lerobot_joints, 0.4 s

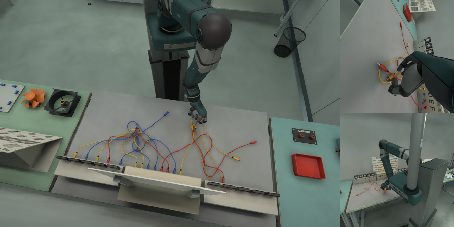R joints -11 66 134 -60 -34, 415 63 43, 20 -31 -93, 79 61 -4, 14, tips 17 26 107, 17 67 108, 7 44 74. Torso joints 867. Base. Camera 790 -132 943, -44 6 -90, 17 98 -1
{"j1.pos": -11.1, "j2.pos": 66.5, "j3.pos": 133.8, "j4.pos": -60.3, "j5.pos": -34.5, "grip.pos": 15, "thumb_x.pos": 16.9, "thumb_y.pos": 26.3, "thumb_z.pos": 106.8, "index_x.pos": 17.2, "index_y.pos": 67.4, "index_z.pos": 108.0, "middle_x.pos": 6.6, "middle_y.pos": 43.8, "middle_z.pos": 73.7, "t1.pos": 867.4, "forward.pos": 0.0, "left.pos": 0.0, "turn_left.pos": 0.0}

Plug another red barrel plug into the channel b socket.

{"j1.pos": -12.6, "j2.pos": 69.2, "j3.pos": 134.7, "j4.pos": -65.0, "j5.pos": -30.7, "grip.pos": 15, "thumb_x.pos": 16.8, "thumb_y.pos": 26.2, "thumb_z.pos": 106.8, "index_x.pos": 16.7, "index_y.pos": 67.5, "index_z.pos": 107.9, "middle_x.pos": 6.6, "middle_y.pos": 43.9, "middle_z.pos": 73.7, "t1.pos": 867.4, "forward.pos": 0.2, "left.pos": 0.0, "turn_left.pos": 0.0}
